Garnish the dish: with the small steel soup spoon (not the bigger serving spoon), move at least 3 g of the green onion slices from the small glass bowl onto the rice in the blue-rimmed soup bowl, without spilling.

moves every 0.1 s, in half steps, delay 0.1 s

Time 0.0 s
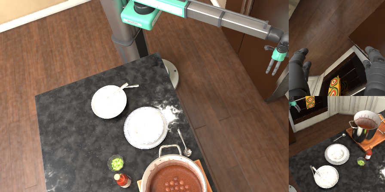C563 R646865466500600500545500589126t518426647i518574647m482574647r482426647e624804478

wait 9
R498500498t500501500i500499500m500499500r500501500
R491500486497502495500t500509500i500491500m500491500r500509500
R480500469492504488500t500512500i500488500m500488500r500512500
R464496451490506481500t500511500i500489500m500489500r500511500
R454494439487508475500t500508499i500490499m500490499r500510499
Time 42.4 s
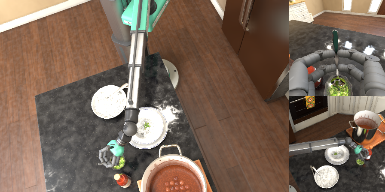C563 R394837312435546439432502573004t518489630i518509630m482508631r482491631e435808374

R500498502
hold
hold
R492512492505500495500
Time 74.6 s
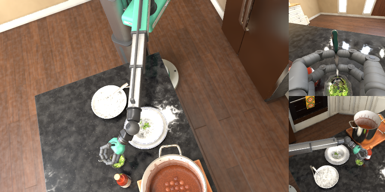C563 R393837316431544443437502578004t518489630i518509630m482508631r482491631e437810376

R480530481511500486500
R483530484512500484500
R488526489509500486500
R492522492506500489500
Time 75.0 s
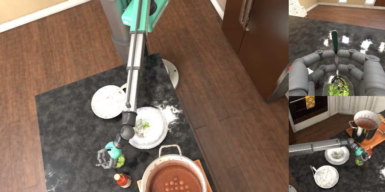C563 R389843312436555447438502578004t518489630i518509630m482508631r482491631e431809370

R493520494506500491500
R491518494508500492500
R491518494508500492500
R493518494508500490500
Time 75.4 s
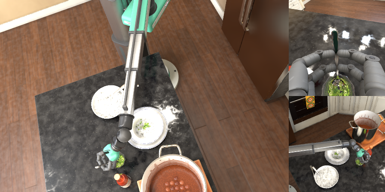C563 R388848311440562450438502578004t518489630i518509630m482508631r482491631e427809367

R493520494508500490500
R493520494506500489500
R495520495506500489500
R495520497508500490500
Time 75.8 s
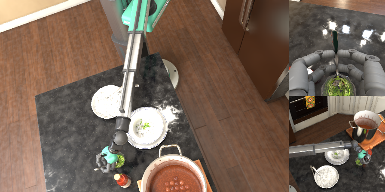C563 R386852309445570454438503578004t518489630i518509630m482508631r482491631e423809363

R494520499509500488500
R496520499509500488500
R502518502509500488500
R507516504508500490500
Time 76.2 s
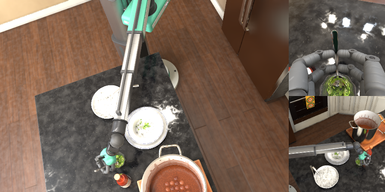C563 R386857309451577459438503579004t518489630i518509630m482508631r482491631e419809360

R512510509506500493500
R516504512
R518498512500500502500
R518494512497500503500
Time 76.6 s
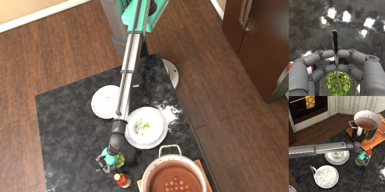C563 R388859311454580461438503579004t518489630i518509630m482508631r482491631e419809360

R516492512497500505500
R514488511494500507500
R514486511494500507500
R514486511494500507500
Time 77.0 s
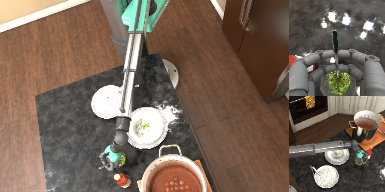C563 R392856314451577458438503578004t518489630i518509630m482508631r482491631e424809364

R514486509494500509500
R514486509494500509500
R512486511494500509500
R510486510494500509500
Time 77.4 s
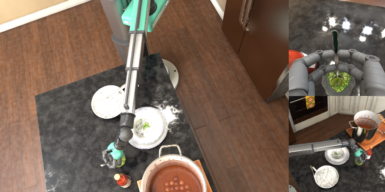C563 R395853316446571455438503578004t518489630i518509630m482508631r482491631e429809368

R510486508492500508500
R511486506494500509500
R507490504497500505500
hold
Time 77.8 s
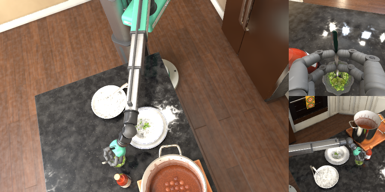C563 R397850318442566452438502578004t518489630i518509630m482508631r482491631e434810372

hold
hold
hold
R500490502e500490502
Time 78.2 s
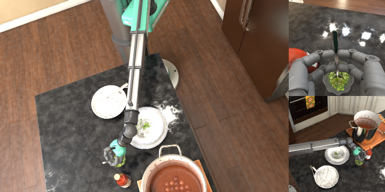C563 R397850318442565452438502578004t518489630i518509630m482508631r482491631e434810372

R500474502e500474502
R500458500e500462502
R500450500e502456502
R500444500e505456505
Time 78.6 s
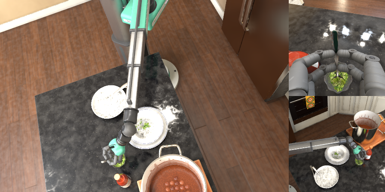C563 R397843318442565452438502578004t518489630i518509630m482508631r482491631e434804372

R500444500e503456505
R500450500e502458502
R500460500e496458499
R500476500e497470497
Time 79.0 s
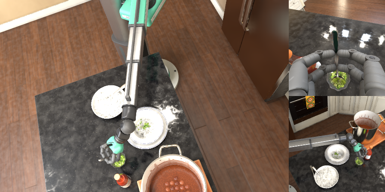C563 R397833318441564451438502578004t518489630i518509630m482508631r482491631e435794373

hold
hold
hold
hold
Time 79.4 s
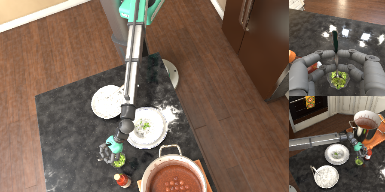C563 R397831318442566452438502578004t518489630i518509630m482508631r482491631e434790372

R500502500
R495510497503500495500
R488522491508500490500
R479532485514500483500
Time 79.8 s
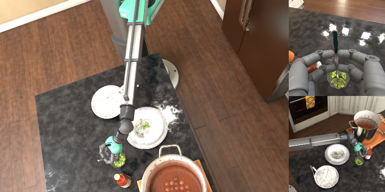C563 R396832317444568453438502578004t518489630i518509630m482508631r482491631e433790372

R472540479517500477500
R465544474520500474500
R463544471521500470500
R465540472521500470500
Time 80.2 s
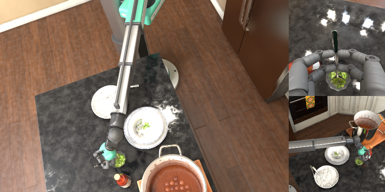C563 R390841313457583464438503579004t518489630i518509630m482508631r482491631e422790362

R472534477523498470500
R492528488522490474500
R515520499517482477500
R538510513511474486500
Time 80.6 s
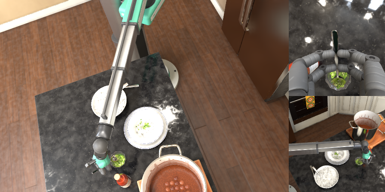C563 R387849309477595477435503576004t518489630i518509630m482508631r482491631e406790349

R553504520505466495500
R564500524502464498500
R566500525500464500500
R566500527500462500500
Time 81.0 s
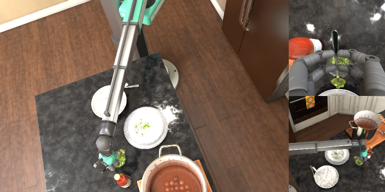C563 R399850313487596476418503557004t518489630i518509630m482508631r482491631e410790352

R567500529500462500500
R567500531500464500500
R568500533500464498500
R570500534500464498500
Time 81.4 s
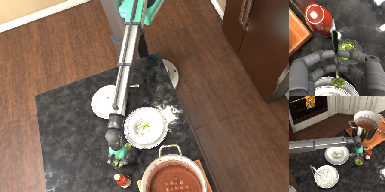C563 R415850320494596473405503532004t518489630i518509630m482508631r482491631e420790360

R569500538500464500500
R571498540498464500500
R570498544496464499500
R567496548492464500500
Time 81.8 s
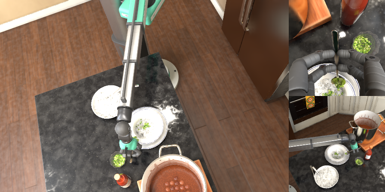C563 R431849328502596472400504504004t518489630i518509630m482508631r482491631e430790369

R567492550488464499500
R562488553484468497500
R554484553480470496500
R544480553477472493500
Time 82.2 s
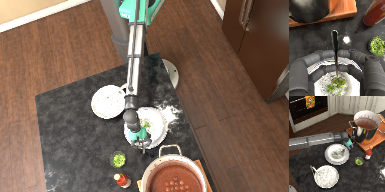C563 R445847339511592464402503478004t518489630i518509630m482508631r482491631e438790384

R536474551474476490500
R527468547472482490500
R517462545470486489500
R506456538466490486500
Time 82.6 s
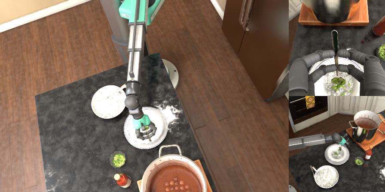C563 R453841350524582448408503461004t518489630i518509630m482508631r482491631e439790404

R495450534467496484500
R489446530467498484500
R489444530467498484500
R488444528469500485500
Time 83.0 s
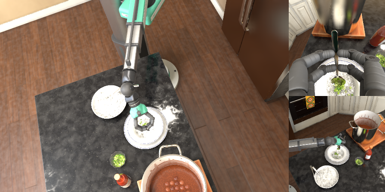C563 R452829357535563430410502457004t518489630i518509630m482508631r482491631e434790422

R488446526472500488500
R489456520477500491500
R493468515483500492500
R496484507
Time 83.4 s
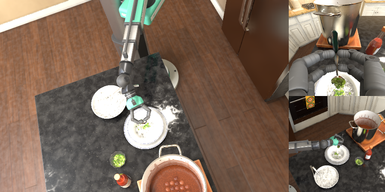C563 R450818362539545420410502457004t518489630i518509630m482508631r482491631e429790435

R500494502
hold
hold
R500500500500500500500
